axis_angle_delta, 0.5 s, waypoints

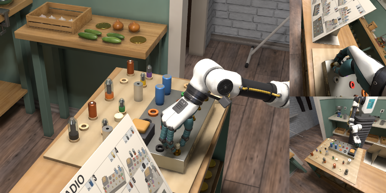R 495 -283 95, 0 -1 -100, 96 29 -1, 19, tips 15 30 124, 23 64 126, 6 64 126, -10 40 66, -22 39 60. Base. Camera 799 662 882, -18 -83 -53, -98 22 0

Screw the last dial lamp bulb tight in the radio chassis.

position: 0.0 0.0 0.0; rotation: 0.01 0.00 1.00 64.8; gripper: 1.8; thumb: 0.0 0.2 0.0; index: 0.0 -0.3 0.0; middle: 0.0 -0.3 0.0; ring: 0.0 -0.1 0.0; little: 0.0 0.0 0.0
base: 0.0 0.0 0.0
